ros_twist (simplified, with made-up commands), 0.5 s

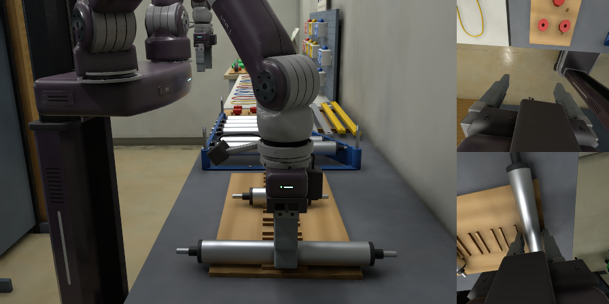R 446 -502 29, 0 0 -100, 12 -99 0, 40. L 68 546 170, 0 0 -100, 0 -100 0, 94. Base. Camera 489 -1042 325, -20 94 -28, 98 20 -3

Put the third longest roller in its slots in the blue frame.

right_twist: {linear: {x: 0.000, y: -0.001, z: 0.001}, angular: {x: 0.00, y: 0.00, z: 0.00}}
right_gripper: {position: 0.000}
left_twist: {linear: {x: 0.000, y: 0.000, z: 0.000}, angular: {x: 0.00, y: 0.00, z: 0.00}}
left_gripper: {position: 0.094}
cmd_vel: {linear: {x: 0.000, y: 0.000}, angular: {z: 0.000}}
